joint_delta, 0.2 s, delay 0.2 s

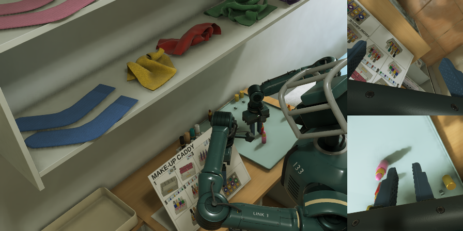R joints 73 106 -91 118 86 -72 68, 269 -490 115, -1 0 -100, 82 57 -1, 23. L joints 101 9 -76 100 -76 104 -86, 352 -32 330, 0 0 -100, 0 100 0, 110. Torso joints 404. Base. Camera 209 981 1362, 22 -76 -61, -97 -19 -12

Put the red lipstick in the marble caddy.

R500501500500501501499500 L500499500500500500501500 B457448551
